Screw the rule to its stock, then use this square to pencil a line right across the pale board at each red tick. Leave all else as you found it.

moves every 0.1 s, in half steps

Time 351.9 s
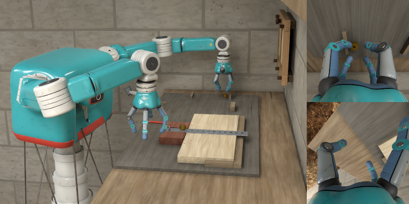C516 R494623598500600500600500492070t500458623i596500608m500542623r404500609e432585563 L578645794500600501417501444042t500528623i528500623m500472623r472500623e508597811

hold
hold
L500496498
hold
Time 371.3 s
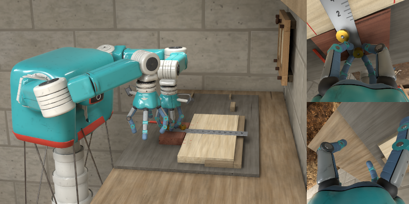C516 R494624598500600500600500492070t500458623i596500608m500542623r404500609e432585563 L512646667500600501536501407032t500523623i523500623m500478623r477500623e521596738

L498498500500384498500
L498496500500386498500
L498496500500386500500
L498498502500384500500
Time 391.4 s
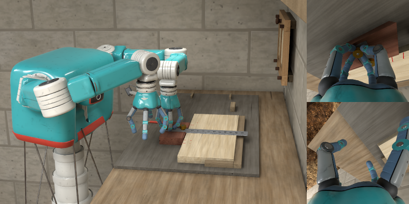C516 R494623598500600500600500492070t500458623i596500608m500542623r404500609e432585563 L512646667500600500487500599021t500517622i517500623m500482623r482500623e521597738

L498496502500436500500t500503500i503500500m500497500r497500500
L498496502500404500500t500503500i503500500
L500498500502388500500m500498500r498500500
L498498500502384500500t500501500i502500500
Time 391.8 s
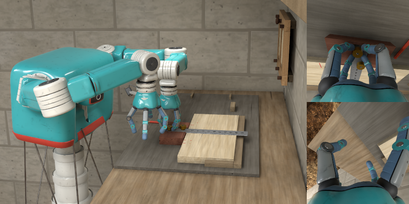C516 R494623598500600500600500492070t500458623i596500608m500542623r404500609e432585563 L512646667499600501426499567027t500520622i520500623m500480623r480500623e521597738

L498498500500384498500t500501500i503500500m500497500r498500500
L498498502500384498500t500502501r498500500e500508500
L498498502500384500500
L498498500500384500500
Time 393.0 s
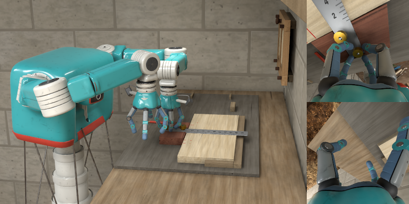C516 R494624598500600500600500492070t500458623i596500608m500542623r404500609e432585563 L512646667500600501528501404033t500523623i523500623m500477623r477500623e521597738

L498498502500384500500
L498498502500384500500
L498496500500386498500
L498496500500386498500
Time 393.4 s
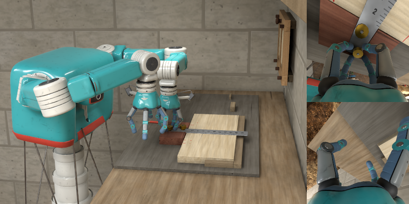C516 R494624598500600500600500492070t500458623i596500608m500542623r404500609e432585563 L512646667500600500591500459033t500523623i523500623m500477623r477500623e521596738

L498496500500386500500
L498498502500386500500
L498498500500384500500
L498498500500384500500
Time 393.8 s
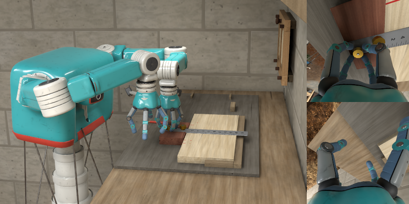C516 R494623598500600500600500492070t500458623i596500608m500542623r404500609e432585563 L512646667500600500590500543033t500523623i523500623m500477623r477500623e521596738

L498498500500386500500
L498496500500394500500
L498496502500432500500
L500498502500474500500
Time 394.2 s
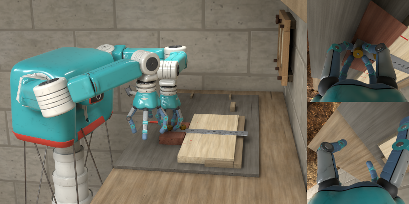C516 R494623598500600500600500492070t500458623i596500608m500542623r404500609e432585563 L512646667500600500549500587033t500523623i523500623m500477623r477500623e521595738

hold
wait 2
L498496500
Lt500496500i496500500m500505500r504500500
L498496500500504500500
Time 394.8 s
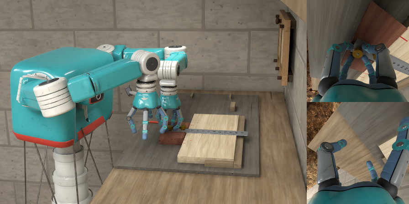C516 R494624598500600500600500492070t500458623i596500608m500542623r404500609e432585563 L512646667499600500549500587029t500521623i522500623m500479623r478500623e521595738

L498498500500506500500t500496500i496500500m500505500r504500500
L498498500500508498500t500496500i495500500m500505500r504500500
L498498500500514498500t500496500m500504500r504500500
L498496500500524500500i496500500m500501499r504500500
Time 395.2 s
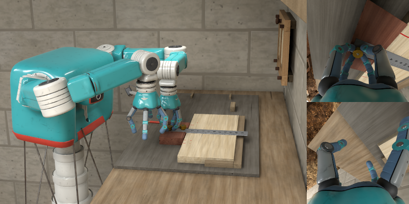C516 R494623598500600500600500492070t500458623i596500608m500542623r404500609e432585563 L512646667500600500557500582022t500517623i518500623m500482624r482500623e521595738

L498496500500546500500t500490495i485500493m500516492r514500493
L498498500500578500500t500480488i472500482m500529481r527500482
L498498500500600500500t500478486i470500478m500532478r530500479
L498496500500608500500t500481488i473500481m500528481r526500482
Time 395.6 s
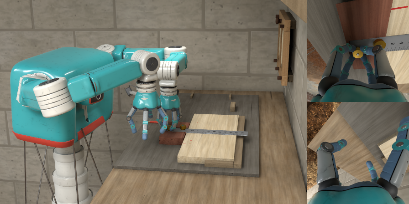C516 R494624598500600500600500492070t500458623i596500608m500542623r404500609e432585563 L512647667500600500594500535018t500516622i516500622m500484622r484500622e521595738

L498496500500610500500t500482489i475500483m500527482r525500484
L498496500500608500500
L498496500500610500500
L498496500500608500500
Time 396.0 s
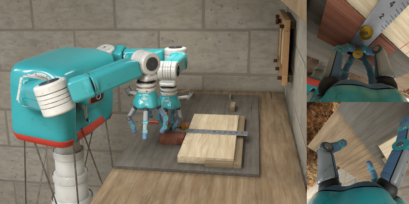C516 R494623598500600500600500492070t500458623i596500608m500542623r404500609e432585563 L512647667500600501590500456018t500516622i516500622m500484623r484500622e521596738

L498496502500608500500
L498496502500610500500
L498496500500610500500
L498496500500610500500
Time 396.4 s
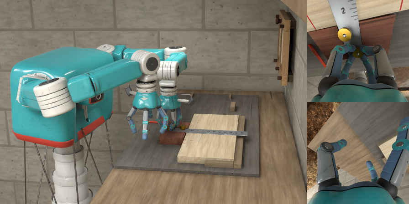C516 R494623598500600500600500492070t500458623i596500608m500542623r404500609e432585563 L512647667500600501530501405018t500516622i516500622m500484623r484500622e521596738

L498496500500598500500
L498496500500580500500
L498496500500568500500
L498496502500564500500
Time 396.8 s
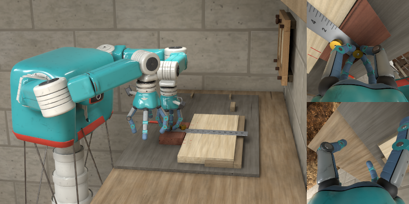C516 R494623598500600500600500492070t500458623i596500608m500542623r404500609e432585563 L512647667500600501471500404018t500516622i516500622m500484623r484500622e521596738

L498496502500564500500
L498496500500564500500
L498496500500564500500
L498496500500564500500
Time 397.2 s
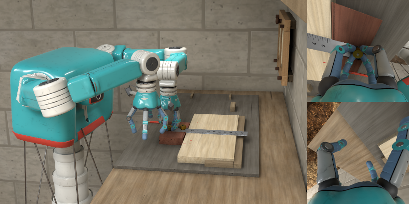C516 R494624598500600500600500492070t500458623i596500608m500542623r404500609e432585563 L512647667500600500430500428018t500516622i516500622m500484623r484500622e521596738

L498496500500564500500
L498496500500564500500
L498496500500564500500
L498496500500564500500
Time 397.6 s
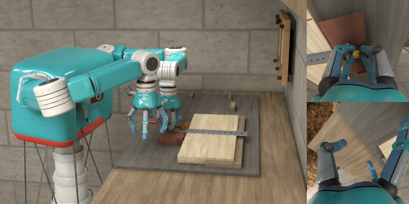C516 R494623598500600500600500492070t500458623i596500608m500542623r404500609e432585563 L512647667500600500405500468018t500516622i516500622m500484623r484500622e521596738

L500496500500554500500
L498498500500486500500
hold
hold
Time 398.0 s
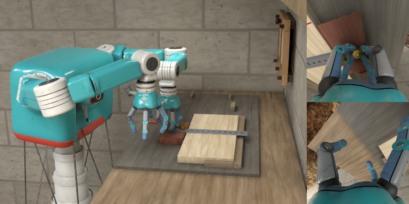C516 R494624598500600500600500492070t500458623i596500608m500542623r404500609e432585563 L512647667500600500405500468018t500516622i516500622m500484622r484500622e521596738

hold
hold
L500496502500516500500
L502496502500530500500
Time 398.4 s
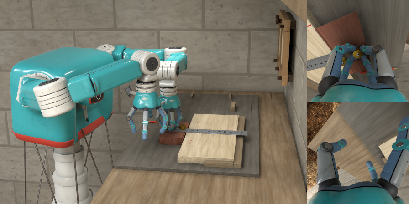C516 R494624598500600500600500492070t500458623i596500608m500542623r404500609e432585563 L512647667500600500403500476018t500516622i515500622m500484622r484500622e521596738

L502496500500536500500
L502496500500536500500
L502496500500538500500t500481488i474500482r526500483
L504496499500538500500
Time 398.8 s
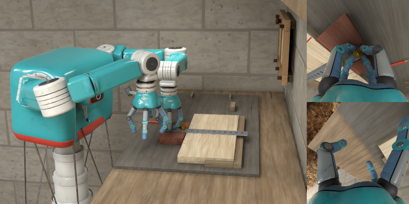C516 R494623598501600500600500492070t500458623i596500608m500542623r404500609e432585563 L512647667500600501400500503018t500516622i516500622m500484622r484500622e521596738

L504496499500538498500
L504496499500536498500
L502496500500524500500t500478486i473500482m500527482r528500481
Lt500476484i473500481m500527481r531500478
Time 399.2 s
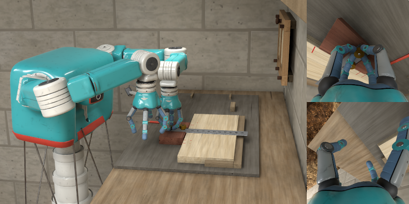C516 R494623598501600500600500492070t500458623i596500608m500542623r404500609e432585563 L513647667500600501402499522018t500518623i514500621m500487621r482500622e521596738

Lt500475484r532500477
Li473501481r533501477
L502496502500504498500t500475484i473501480m499528480r534501476
L502496502500512498500
L502496502500520498500
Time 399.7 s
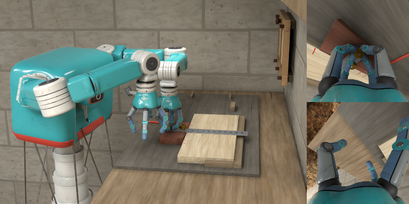C516 R494623598501600500600500492070t500458623i596500608m500542623r404500609e432585563 L513647667500600501404500527018t500517623i514500621m500486622r482500622e521596738

L502496502500524500500i473501480m499528480r533501475
L502496500498522500500i473501480m499528480r533501476
L500496500498514498500i472502480m498528480r532502476
L500496500500506498500t500475483i472502480m498528480r532502477
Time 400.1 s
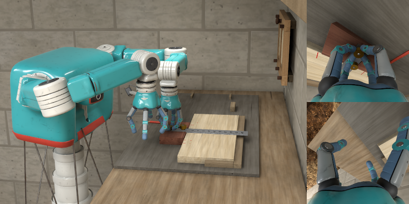C516 R494623598500600500600500492070t500458623i596500608m500542623r404500609e432585563 L513647667500600500408500538018t500517622i514500621m500486622r483500622e521597738

Li472502480m498528480r532502477
Li472502479m498529479r532502476
Lt500480489i477502486m498523486r526502484
Lt500493497i492501496m499508496r510501496
Lt500501500i501500500m500499500r499500500
Lt500502500i502500500m500498500r498500500
Lt500503500i502500500m500497500r497500500
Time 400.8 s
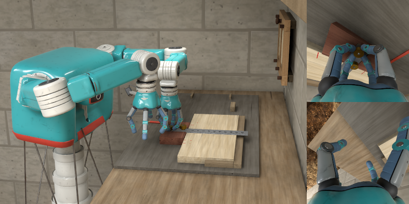C516 R494623598500600500600500492070t500458623i596500608m500542623r404500609e432585563 L513647667500600501408500539022t500520623i517500622m500484622r481500623e521596738

Lt500503500i503500500m500496500r497500500
Lt500505499i507500500m500493500r495500500
Lt500503500i506500501m500494501r496500500
Li505500501m500495501
